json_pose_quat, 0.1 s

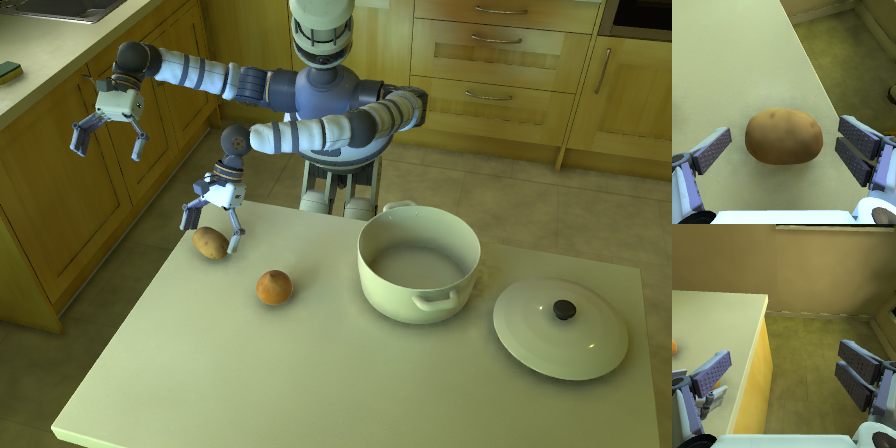R 570 -320 217, 83 5 -56, 7 -100 0, 120. L 578 -113 32, 52 -19 -84, -34 -94 0, 120. Camera 1428 448 945, -71 -22 -67, -28 96 -2
{"right": {"position": [0.570, -0.320, 0.217], "rotation": [0.014, -0.882, -0.031, -0.470], "gripper": 0.120}, "left": {"position": [0.578, -0.113, 0.032], "rotation": [0.051, 0.944, -0.164, 0.282], "gripper": 0.120}}

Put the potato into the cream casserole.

{"right": {"position": [0.569, -0.320, 0.218]}, "left": {"position": [0.582, -0.115, 0.025], "rotation": [0.053, 0.941, -0.168, 0.288], "gripper": 0.080}}
